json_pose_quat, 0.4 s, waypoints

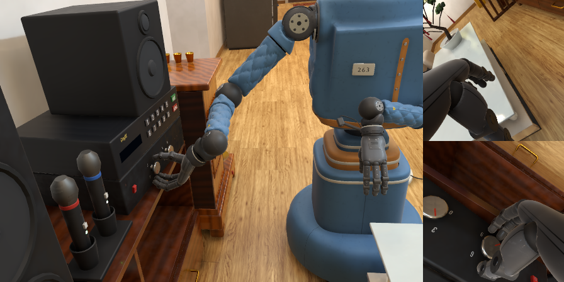R 445 -683 676, -13 -99 0, 0 0 -100, 50, tips 17 12 124, 27 80 125, 6 78 125, -15 79 121. L 361 -56 580, 0 0 -100, -100 0 0, 96, tips 17 13 122, 29 -106 123, 6 -107 125, -18 -107 121. Camera 1349 -323 1226, -88 -18 -45, -16 98 -10
{"right": {"position": [0.445, -0.683, 0.676], "rotation": [0.047, -0.046, -0.705, 0.706], "gripper": 0.050, "thumb": [0.017, 0.012, 0.124], "index": [0.027, 0.080, 0.125], "middle": [0.006, 0.078, 0.125], "ring": [-0.015, 0.079, 0.121]}, "left": {"position": [0.361, -0.056, 0.580], "rotation": [0.000, 0.707, -0.707, -0.001], "gripper": 0.096, "thumb": [0.017, 0.013, 0.122], "index": [0.029, -0.106, 0.123], "middle": [0.006, -0.107, 0.125], "ring": [-0.018, -0.107, 0.121]}}

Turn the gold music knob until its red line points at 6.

{"right": {"position": [0.445, -0.685, 0.676], "rotation": [0.046, -0.046, -0.706, 0.705], "gripper": 0.034, "thumb": [0.017, 0.017, 0.124], "index": [0.025, 0.071, 0.125], "middle": [0.006, 0.070, 0.125], "ring": [-0.015, 0.066, 0.121]}, "left": {"position": [0.361, -0.055, 0.580]}}
